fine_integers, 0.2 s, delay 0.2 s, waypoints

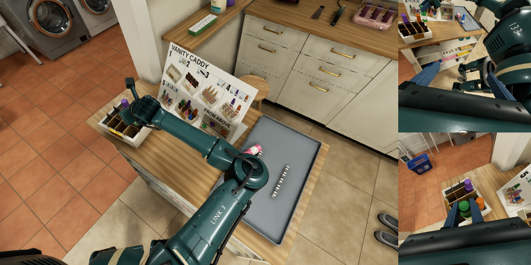R 582 -148 1024, 63 45 -63, 58 -82 0, 24. L 241 258 1183, 0 -81 -59, -99 -9 13, 110. Base. Camera 118 -336 1542, 53 -7 -84, -15 -99 -1
58205,-14822,102437,-24986,-7934,-11896,2369,24072,25815,118296,17628,-15010,7619,11000,0,0,0

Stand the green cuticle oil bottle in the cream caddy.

62975,-8361,102057,-24711,-8322,-11848,0,24064,25828,118335,17615,-15005,7631,11000,-7,-16,-2
